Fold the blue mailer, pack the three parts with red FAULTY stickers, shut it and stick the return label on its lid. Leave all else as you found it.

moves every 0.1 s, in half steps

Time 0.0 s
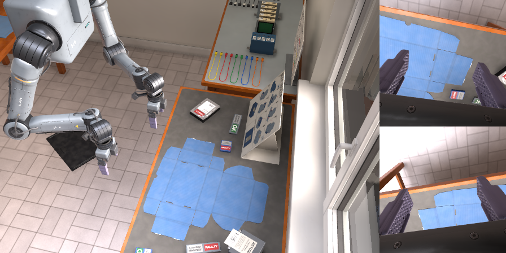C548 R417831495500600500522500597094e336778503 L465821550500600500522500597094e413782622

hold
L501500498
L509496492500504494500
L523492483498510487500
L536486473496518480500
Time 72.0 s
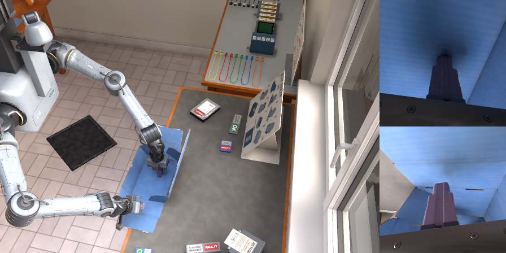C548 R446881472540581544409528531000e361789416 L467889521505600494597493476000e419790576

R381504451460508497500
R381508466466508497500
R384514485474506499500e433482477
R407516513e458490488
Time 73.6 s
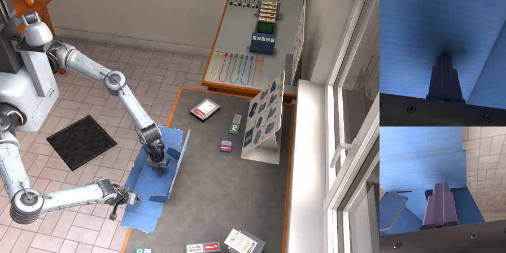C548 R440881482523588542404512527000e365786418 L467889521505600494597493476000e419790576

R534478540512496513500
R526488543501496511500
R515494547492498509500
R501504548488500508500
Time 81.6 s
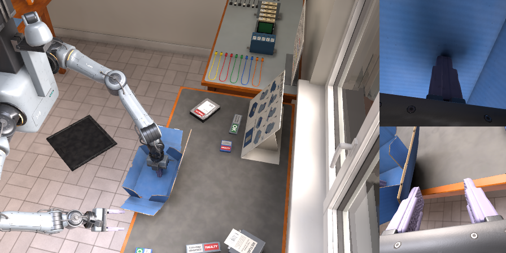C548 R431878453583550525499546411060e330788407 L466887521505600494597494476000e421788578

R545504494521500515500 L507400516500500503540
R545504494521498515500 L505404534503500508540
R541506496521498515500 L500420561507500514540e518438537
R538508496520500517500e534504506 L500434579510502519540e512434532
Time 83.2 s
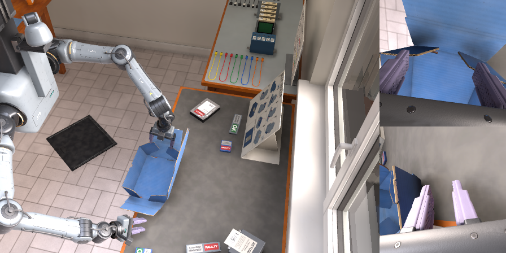C548 R453880450568557546483573434030e346791411 L467868552489599503596511476093e428769600

L498516499494500482500
L500510497497500495478
L497514495499500502500
L497514495500500503469
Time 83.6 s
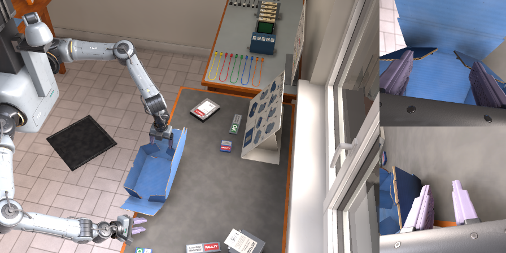C548 R453880450568557546484573434030e346791411 L468870552497600501597503476075e429769605

L498514496
L498512496500500500486
L498512493
L499512489500500500489
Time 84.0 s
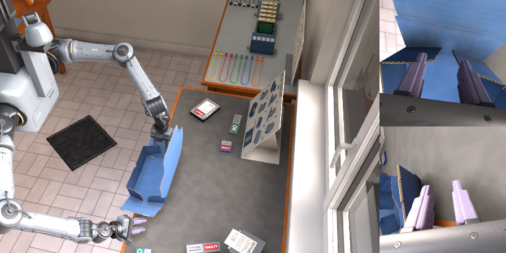C548 R453880451568557546484573434030e346791411 L468871551496600501597504476046e429771603

L497514485
L499514486498500499491
L499518486
L498516487498500496492
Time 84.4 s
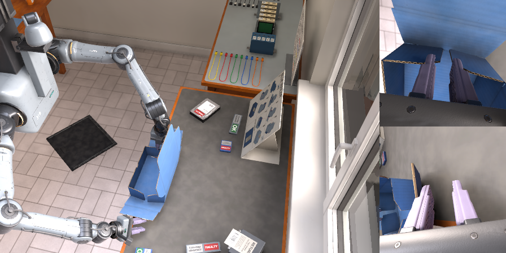C548 R453880451568557546483573434030e346791411 L467873548496600501597504476023e428772600

L497520485498500493500
L493520486500500494500
L495520490
L497520495498500499500
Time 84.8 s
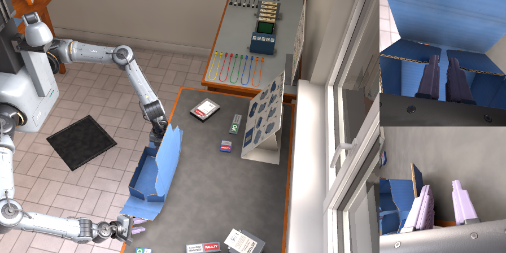C548 R453880451568557546483573434030e347791411 L467873546499600501597501476015e428772600

hold
hold
L497520503502500507497
L496522502504500517500
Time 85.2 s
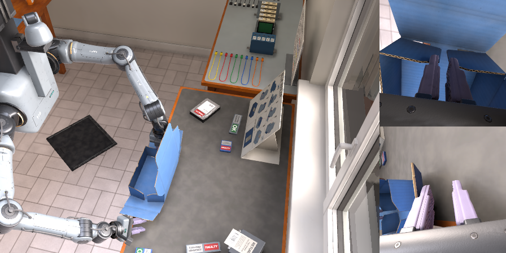C548 R453880450568557546483573434030e346791411 L467874546497600501597503476014e428773599

L494522500506500521500
L494522500504500520500
L493520499502500513500
L493520499502500504503
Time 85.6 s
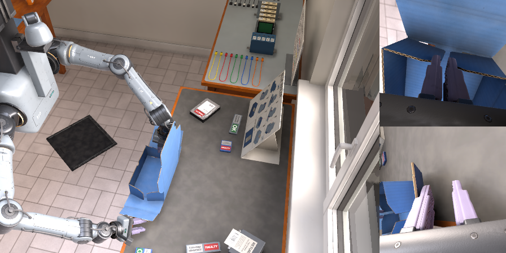C548 R453880450568557546483573434030e346791411 L467874546484599504596516477010e426776588

hold
hold
hold
hold
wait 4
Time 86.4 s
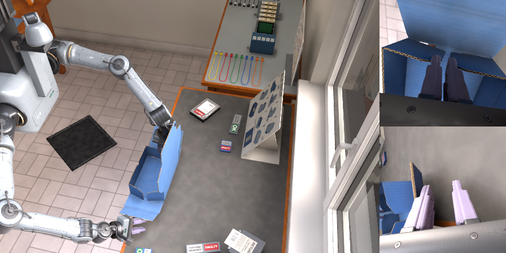C548 R453880450568557546484573434030e346791411 L467874546485599504596516477010e426776588

R487492475
R477476454
R473446458
R477424480500504503530
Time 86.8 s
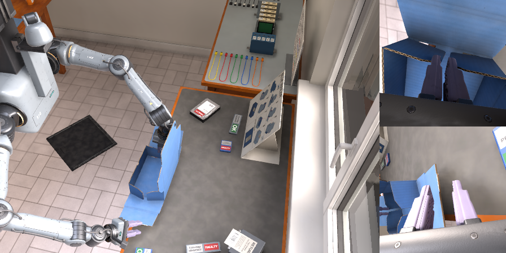C548 R449871443568557546483573434030e341787408 L467874546484599504596516477009e426776588

R487432510503516515500
R495454533502530528500
R502476549503540537500
R505488552502546541500e549482508
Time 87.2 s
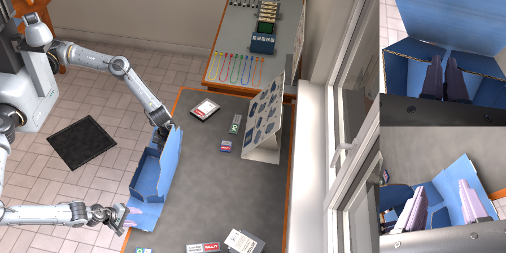C548 R448863451563571531452567443054e337782407 L467874545484599504596516477009e425777587

R504492554502550544500
R504492554502550544500
R503496555502550544500
R503496552500550543500
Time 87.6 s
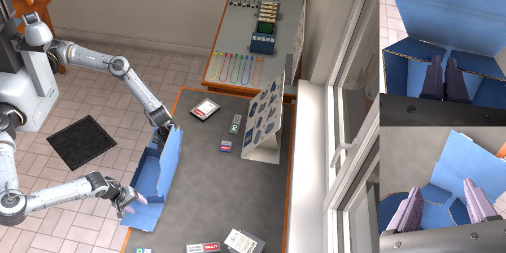C548 R449861462545588511417546470060e356779412 L467874545484599504596516477009e425776587

R504502551500550543500
R502510549502550544500
R502520549503550545500e608492583
R502528547503548542500e600486589
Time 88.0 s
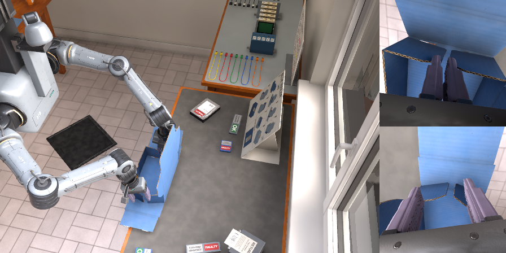C548 R450863472517599501402517505060e379778427 L467874545484599504596516477009e425776587

R501536538501540535500e580484582
R501544530501530527500e562486572
R500556518500518516500e538502551
R500560513500506506500e518520528
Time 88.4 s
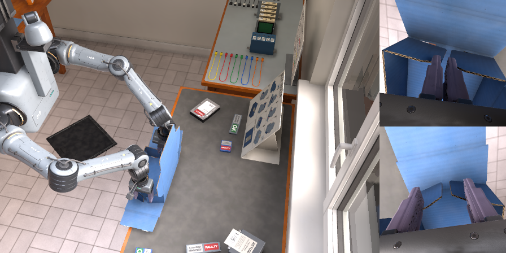C548 R451874478500600499403500524060e393776442 L467874546484599504596516477009e425776587

R500546521e513522522
R506526536
R511512549
R509506548
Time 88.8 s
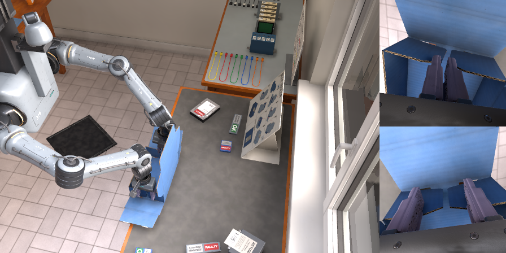C548 R453879486500600500403500524060e396780448 L467874546484599504596516477008e425776587

R501498514
R493490478
R489478464
R490466465
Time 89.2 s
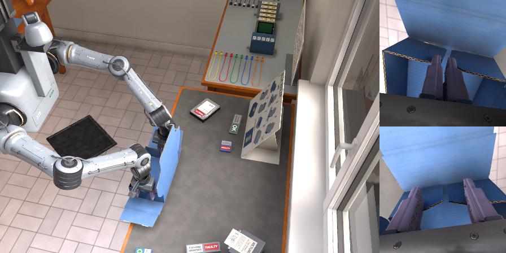C548 R452875482500600500403501524060e396778446 L467874546484599504596516477008e425776587

R491446474e484460473
R491434479e489442480
R495456488e494458492
hold
